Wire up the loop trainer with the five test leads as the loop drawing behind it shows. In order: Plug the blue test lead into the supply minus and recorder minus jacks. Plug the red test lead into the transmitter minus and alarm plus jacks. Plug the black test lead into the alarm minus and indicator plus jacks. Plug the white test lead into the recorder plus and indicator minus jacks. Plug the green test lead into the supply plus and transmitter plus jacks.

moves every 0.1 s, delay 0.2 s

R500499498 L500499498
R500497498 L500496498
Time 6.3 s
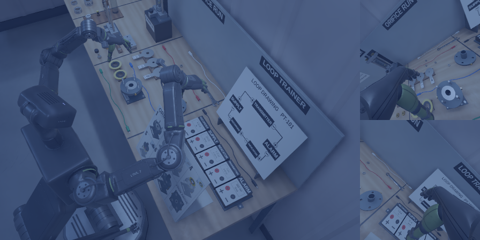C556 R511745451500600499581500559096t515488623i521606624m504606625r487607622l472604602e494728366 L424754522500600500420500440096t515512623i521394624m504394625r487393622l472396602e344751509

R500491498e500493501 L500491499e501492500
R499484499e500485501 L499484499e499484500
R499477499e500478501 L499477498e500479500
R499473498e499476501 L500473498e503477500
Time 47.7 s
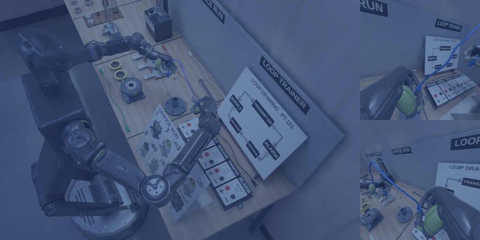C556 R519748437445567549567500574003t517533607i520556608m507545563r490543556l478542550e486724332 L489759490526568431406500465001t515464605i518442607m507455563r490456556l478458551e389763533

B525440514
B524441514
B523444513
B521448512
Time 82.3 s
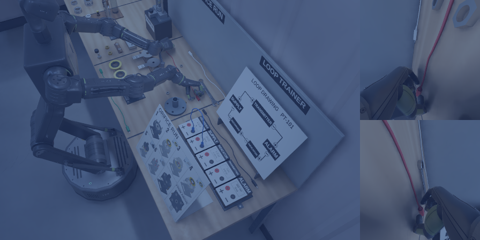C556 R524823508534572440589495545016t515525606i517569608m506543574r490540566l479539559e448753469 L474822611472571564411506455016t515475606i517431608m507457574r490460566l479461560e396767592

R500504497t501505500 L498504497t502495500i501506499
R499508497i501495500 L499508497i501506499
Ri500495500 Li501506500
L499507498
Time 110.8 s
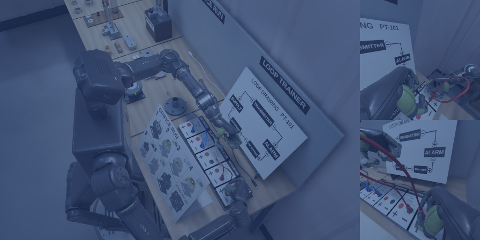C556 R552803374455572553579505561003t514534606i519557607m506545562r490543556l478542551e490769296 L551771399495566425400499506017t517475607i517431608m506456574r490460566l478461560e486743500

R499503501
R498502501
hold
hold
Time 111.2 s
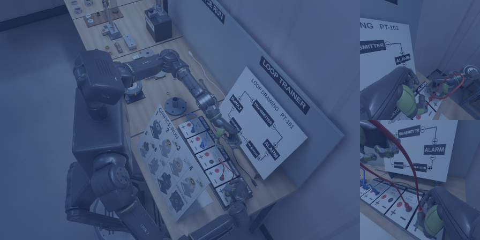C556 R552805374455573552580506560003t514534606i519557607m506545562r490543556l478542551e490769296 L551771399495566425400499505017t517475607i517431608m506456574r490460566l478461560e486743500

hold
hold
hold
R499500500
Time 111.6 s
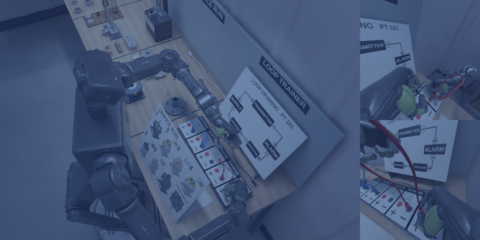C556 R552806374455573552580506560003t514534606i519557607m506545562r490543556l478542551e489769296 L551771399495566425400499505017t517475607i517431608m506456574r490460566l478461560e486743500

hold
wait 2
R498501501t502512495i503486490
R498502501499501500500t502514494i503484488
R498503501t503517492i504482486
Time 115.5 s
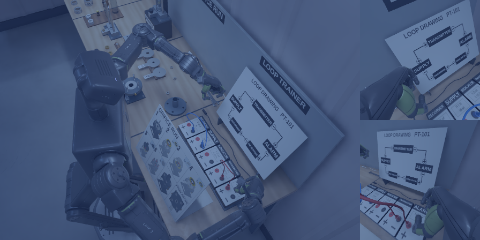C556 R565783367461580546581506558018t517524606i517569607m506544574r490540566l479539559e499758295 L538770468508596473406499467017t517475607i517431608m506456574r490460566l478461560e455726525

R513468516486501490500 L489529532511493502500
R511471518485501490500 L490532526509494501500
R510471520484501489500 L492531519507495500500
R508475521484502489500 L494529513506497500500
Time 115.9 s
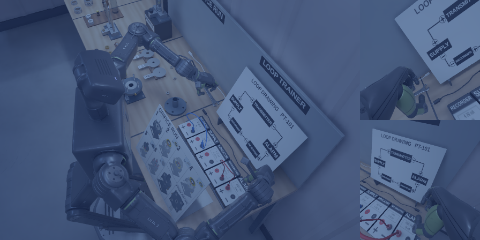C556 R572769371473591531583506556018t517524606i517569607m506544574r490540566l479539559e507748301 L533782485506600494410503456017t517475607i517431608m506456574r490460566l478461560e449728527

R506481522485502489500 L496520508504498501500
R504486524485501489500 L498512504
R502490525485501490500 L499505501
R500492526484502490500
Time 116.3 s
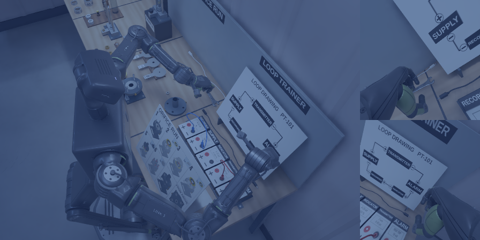C556 R577759380489599509585505552018t517524606i517569607m506544574r490540566l479539559e515740310 L530794492505600503413506451017t517475607i517431608m506456574r490460566l478461560e448731527

R500493527484502489500
R500493527485501489500
R500494524486501491500
R500495519488501492500 L499498499
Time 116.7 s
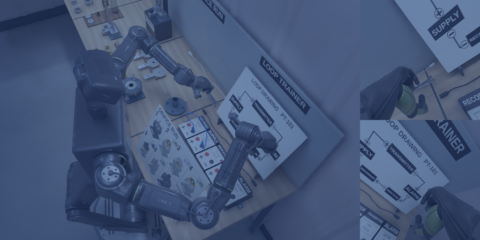C556 R579755390505599485587503549018t517524606i517569607m506544574r490540566l479539559e521733322 L530795493505600503413506451017t517475607i517431608m506456574r490460566l478461560e448732527

R499496513492501494500
R499497507495500496500e502493511
R499498502
hold
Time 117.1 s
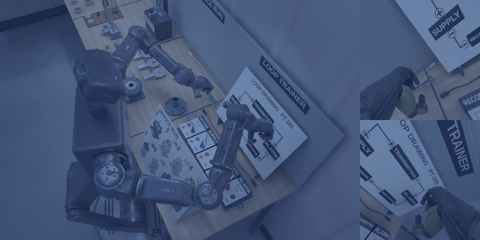C556 R579753399516593468588501548018t517524606i517569607m506544574r490540566l479539559e523729334 L530795493505600503413506451017t517475607i517431608m506456574r490460566l478461560e448732527

hold
hold
hold
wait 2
R499499497 L499499497
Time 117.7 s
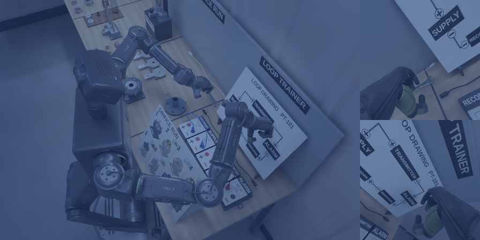C556 R579753400518593466588501548018t517524606i517569607m506544574r490540566l479539559e524728335 L530795493505600503413506451017t517475607i517431608m506456574r490460566l478461560e448732527

hold
hold
hold
L500503497
L501510494
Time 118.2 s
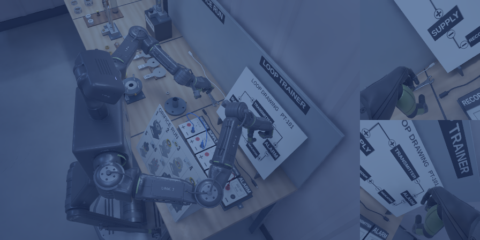C556 R579753399518593466588501548018t517524606i517569607m506544574r490540566l479539559e524728334 L530795492505600503413506451017t517475607i517431608m506456574r490460566l478461560e449732527

L502521490e513507495
L504530486501501500500
L504536485
L503538486
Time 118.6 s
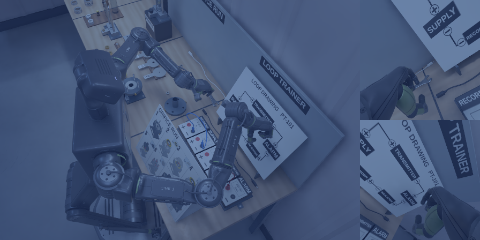C556 R579753399518593466588501548018t517524606i517569607m506544574r490540566l479539559e524728334 L531800490505600503413506451017t517475607i517431608m506456574r490460566l478461560e451734526

L502533490500500500500
R499499499 L501526494
L500518497
L499512498e505505496
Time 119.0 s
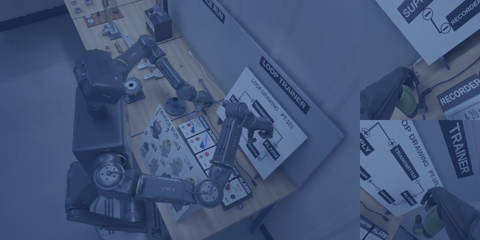C556 R580753399517593466588501548018t517524606i517569607m506544574r490540566l479539559e524728334 L533816485505600504412506452017t517475607i517431608m506456574r490460566l478461560e458742522

L499507499e504501498
L500503499
hold
L499499499
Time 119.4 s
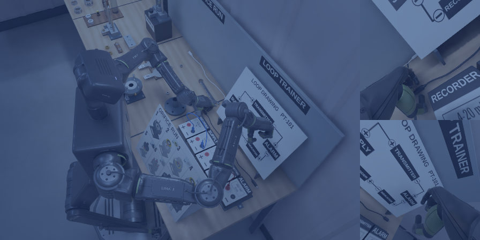C556 R580753399518593466588501548018t517524606i517569607m506544574r490540566l479539559e524728334 L533823485505600504412506452017t517475607i517431608m506456574r490460566l478461560e460744520

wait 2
Lt501495500i501505500
L499500499
Li501505500
Lt500498500i500505500
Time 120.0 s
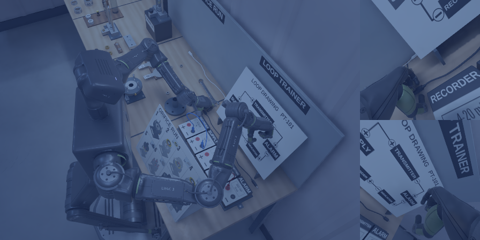C556 R580753399518593466588501548018t517524606i517569607m506544574r490540566l479539559e524728334 L533823485505600504412506452014t517473606i517433608m506456574r490460566l478461560e460745520

Li500505500
Lt499503500i500505500
Lt500504500i501505500
Li501505500
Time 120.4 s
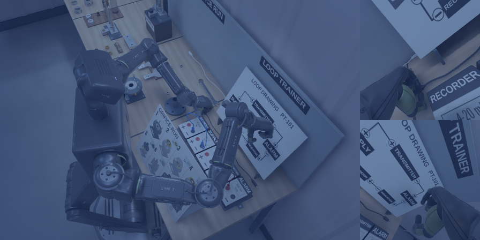C556 R580753399518593466588501548018t517524606i517569607m506544574r490540566l479539559e524728334 L533823484505600504412506452008t517470606i518439608m506456574r490460566l478461560e460745520

Li501505500
Li500505500
Li500505500
Lt500498500i500501499m500500499
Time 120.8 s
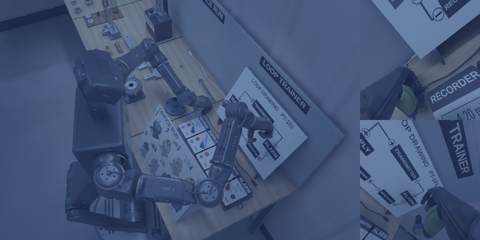C556 R580753399518593466588501548018t517524606i517569607m506544574r490540566l479539559e524728334 L533823485505600504412506452008t517473606i519445608m506456574r490460566l478461560e460745520

Lt500495499i501502497m500500497r500499498l501499498
Lt500493498i501504496r500500497
Lm500500497r500500497l501500497
Lt500495498i501507497m500500497r500500497l501500497
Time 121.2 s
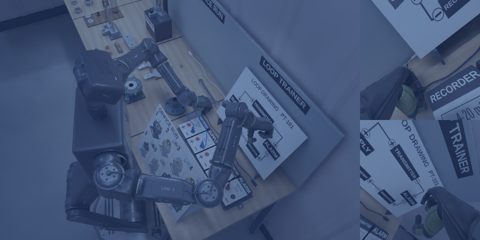C556 R580753399518593466588501548018t517524606i517569607m506544574r490540566l479539559e524728334 L533823484505600504412506452006t517471606i519446607m506456572r490459565l479461559e460745520

Lt500497498m500500497r500500497
Lm500500497r500500497l500500498
Lt500496498i502510495m500500497r500500497l500500498
L500498500t501490495i503515491m500500497l500500498
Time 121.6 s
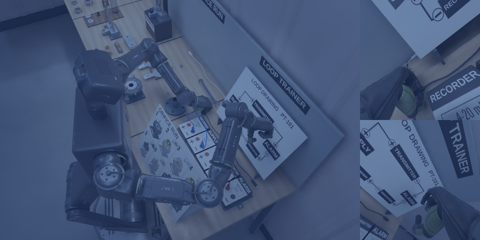C556 R580753399518593466588501548018t517524606i517569607m506544574r490540566l479539559e524728334 L533823484505600504412506452004t518469606i519445608m506456569r490460561l479460555e460745520

L500497500t501485492i504519487m500500497r500499498l500499498
L500496499m500500497r500499498
L499495499t501485492i504520487m500499498l500499499
L499493500t501485491i504520486r499499499l500499499
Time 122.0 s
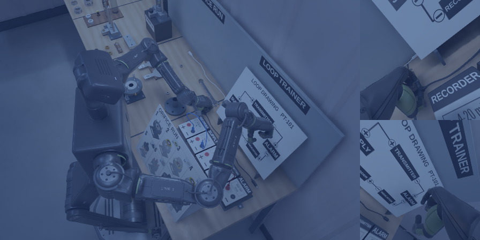C556 R580753399518593466588501548018t517524606i517569607m506544574r490540566l479539559e524728334 L533823485505600504412506452002t518467606i519445609m506456565r490459558l479460553e460744520

L499490501i505521485m500499499r499499499l500499499
L498485502
L498479505
L500472510r500499499
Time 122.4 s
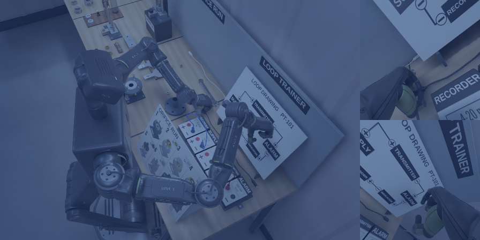C556 R580753399518593466588501548018t517524606i517569607m506544574r490540566l479539559e524728334 L533820485505600504412506452002t518467607i519445609m506455563r490458557l478459552e459743521

L501467514
L501467516
L501471515
L501478511e494487504
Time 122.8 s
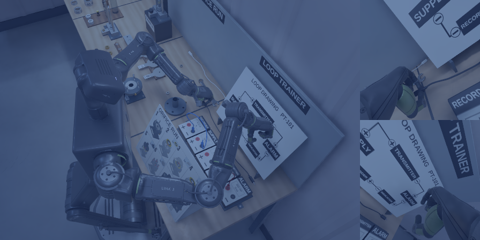C556 R580753399518593466588501548018t517524606i517569607m506544574r490540566l479539559e524728334 L533808490505600504412506452002t518467607i519445609m506455563r490458556l478458551e455738524

L501486506
L500493502
hold
hold
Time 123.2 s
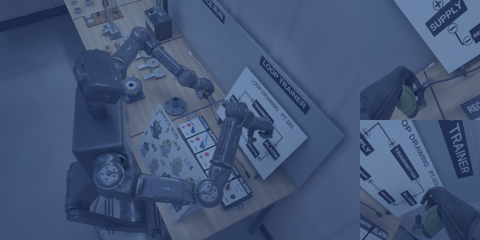C556 R580753399518593466588501548018t517524606i517569607m506544574r490540566l479539559e524728334 L534800495505600504412506452002t518467607i519445609m506455563r490457556l478458551e451733526

hold
B498504500
B495510500
B492518500
B489525500
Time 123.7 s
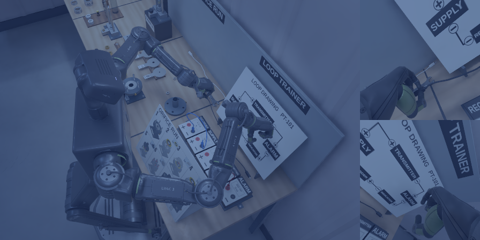C556 R580753399517593467588501548018t517524606i517569607m506544574r490540566l479539559e523728335 L534800495505600504412506452002t518467607i519445609m506455563r490458556l478458551e451733527

B486532500
B483539500
L499499501 B481544500
B479548500
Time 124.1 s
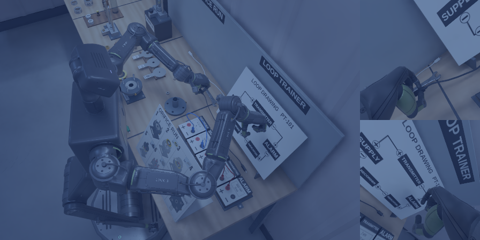C556 R573753408517593467588501548018t517524606i517569607m506544574r490540566l479539559e517728344 L527800504505600504412506452002t518467607i519445610m506455563r490457556l478458551e444733536

B477552501
B475556501
B474559500
B474560500
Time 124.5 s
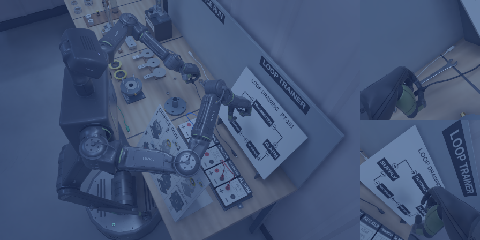C556 R561753428517593467588501548018t517524606i517569607m506544574r490540566l479539559e505728363 L515800523505600504412506452002t518467607i519445609m506455563r490458556l478458551e432733555

B474560500
B474560500
B474559500
B475556500
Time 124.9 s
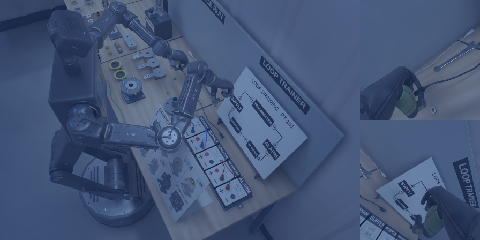C556 R545753452518593466588501548018t517524606i517569607m506544574r490540566l479539559e490728387 L499800548505600504412506452002t518467607i519445610m506455563r490458556l478458551e416733579

B476553501
B478550501
B480545500
B483540500
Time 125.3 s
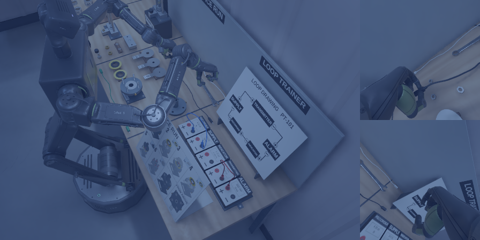C556 R531753475518592466588501548018t517524606i517569607m506544574r490540566l479539559e475728410 L485800570505600503412506452002t518467607i519445610m506455563r490457556l478458551e402733601

B486534500
B488527500
B491519500
B494512500
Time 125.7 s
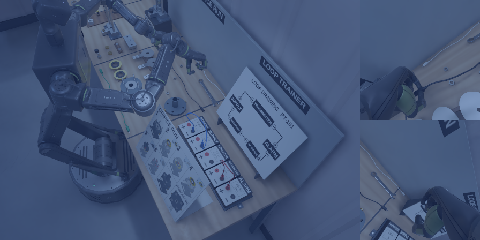C556 R520753492518592466587501548018t517524606i517569607m506544574r490540566l479539559e464728426 L474800587505600503412506452002t518467607i519445609m506455563r490457556l478458551e392733618

hold
hold
hold
hold
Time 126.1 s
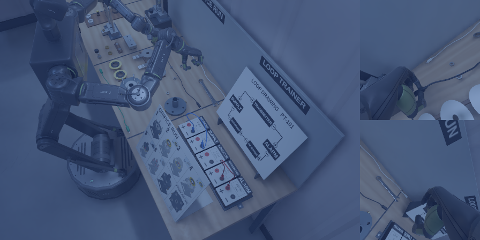C556 R516753497518592466588501548018t517524606i517569607m506544574r490540566l479539559e460728431 L470800592505600503412506452002t518467607i519445610m506455563r490457556l478458551e388733623

hold
hold
hold
Lt500484490
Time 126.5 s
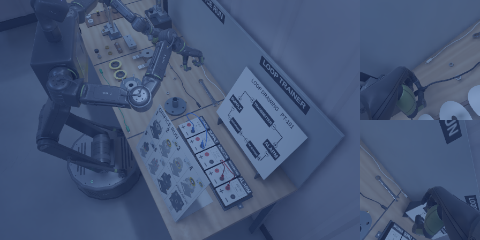C556 R517753496517593467588501548018t517524606i517569607m506544574r490540566l479539559e461728431 L471800591505600504412506452002t518467607i519445609m506455563r490457556l478458551e388733623

hold
hold
hold
L500500503
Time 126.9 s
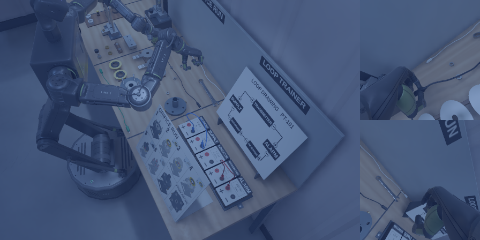C556 R517753497518593466588501548018t517524606i517569607m506544574r490540566l479539559e461728431 L470800592505600504412506452002t517467607i518445610m506455563r490457556l478458551e388733623

L503502507
L506504514
L510507520
L512510525
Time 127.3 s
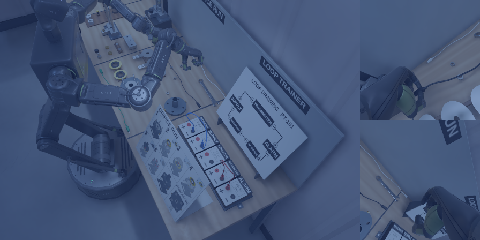C556 R517753496518593466588501548018t517524606i517569607m506544574r490540566l479539559e461728431 L471801593505600504412506452002t517467607i518445610m506455563r490458556l478458551e387733623

L513511527
L512514524
L508518518
L503522510
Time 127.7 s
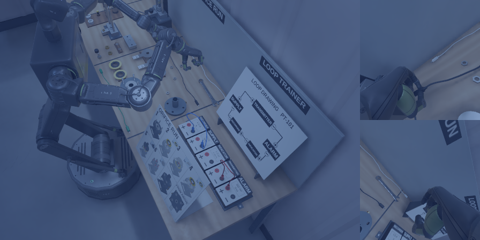C556 R517753497518593466588501548018t517524606i517569607m506544574r490540566l479539559e461728431 L476805604504600503412506452002t517467607i518445610m506455563r490458556l478458551e387734623

L499524504
L497524499
L497521498e507507496
L498515498
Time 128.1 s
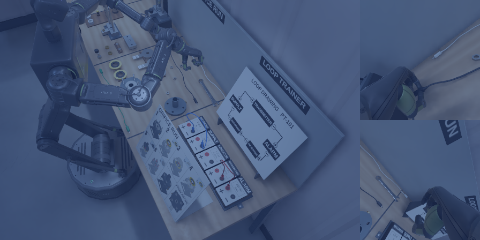C556 R517753497518593466588501548018t517524606i517569607m506544574r490540566l479539559e461728431 L479815610505600503412506452002t517467607i518445610m506455563r490458556l478458551e389737622

R499499499 L498509498t501488493i504516489
L498505498t500496498i501506497
L498503499t500501500i500499500
Lt500504500i499497500
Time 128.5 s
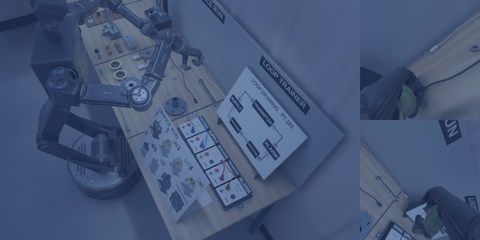C556 R517753496518593466588501548018t517524606i517569607m506544574r490540566l479539559e461728431 L478822610505600504412506452002t517467607i518445610m506455563r490458556l478458551e391740621

Lt500506500i499496500
L499502499t499516500i498481498m500501505r500500503l500501501
R499500499 Lt498516500i498480497m500502507r500501504l501502505
R499504499499500499500 L498498498t499515499i498481497m500502507r500502507l500501504
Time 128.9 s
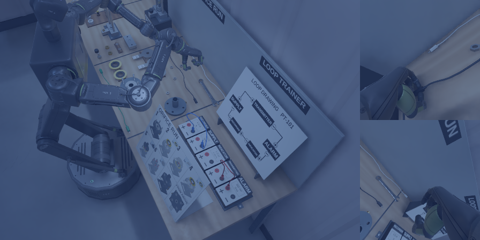C556 R517753496518593466588501548018t517524606i517569607m506544574r490540566l479539559e461728431 L478823610505600504412506452007t517470607i518442609m506455563r490458556l478458551e391740621

R501511499498500498500 L498495498t500510499i500497499m500500506r500501504l500501503
R503523501495500496500 L498489499i501504501m500500504r500499503l500500502
R505535502493501495500 L499482500501500500500t501498499i500505501m500500503r500500504l501501504
R507544503492501494500 L499478500504500502500t501494499i500504501m500500502
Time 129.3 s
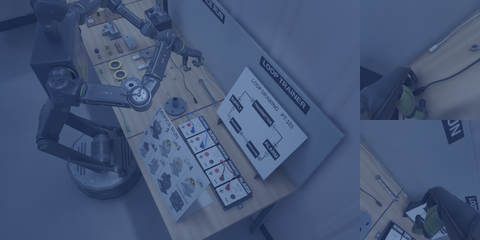C556 R517755497519592465588500548018t517524606i517569607m506544574r490540566l479539559e461729432 L478822609505600504412506452031t515485607i516422606m506457571r490459562l478460556e391740621

R508551503491501493500 L499476500508500504500t501494499i500505500r500501502
R509553503490501492500 L499478501511500506500t501495499
R508552503490501492500e496521520 L499481501514499507500t500496500
R507547503491501493500e496517522 L498483501516499508500t500497500
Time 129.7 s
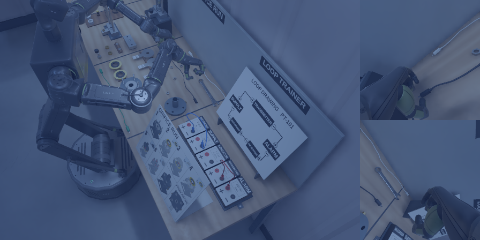C556 R521774498526585454588499547018t517524606i517569607m506544574r490540566l479539559e460738436 L477814610502600509412506452024t516482607i517429608m506457574r490459566l479461559e390737621

R506540502492501494500 L498484502517499509500t500497500
R504528501495500495500 L498485502517500509500t501500500e521494491
R502517500497500497500 L498485502517500509500t501497499i501504499m500500499r500500499l500500499
L498484502517499509500t500498500i500500501m500499500r500501500l501500500
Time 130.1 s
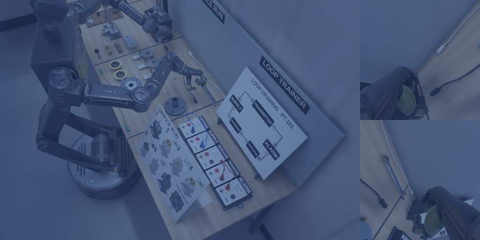C556 R524794499533575442589496546018t517524606i517569607m506544574r490540566l479539559e458746445 L476807612490595531412506453019t516477606i517431607m506457574r490459566l479461559e396735619

R499501499 L498486502516499508500t500496499i500503499m500500499r500500499
L498487502515500507500t500500501i499498501m500500501r500500501l500500501
L498489502513500507500i500498500
L498492501509499505500
